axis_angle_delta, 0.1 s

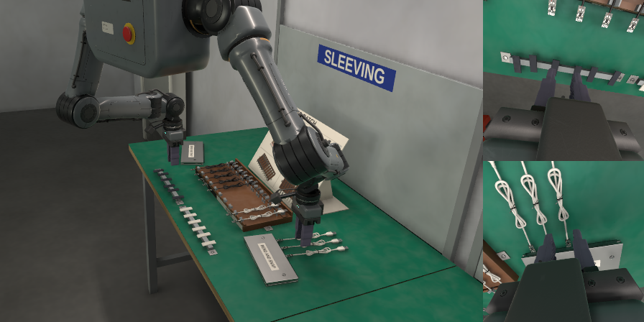R 266 -333 59, 0 0 -100, -48 -88 0, 30. L 261 264 96, 0 0 -100, -34 -94 0, 26. Base. Camera -681 -1003 809, 65 64 -41, 71 -70 4

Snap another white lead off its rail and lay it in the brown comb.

right position: -0.1 -0.3 0.0; rotation: -0.97 0.23 0.00 0.1
left position: 0.0 0.1 0.0; rotation: 0.97 -0.13 -0.19 0.1
base: 0.0 0.0 0.0
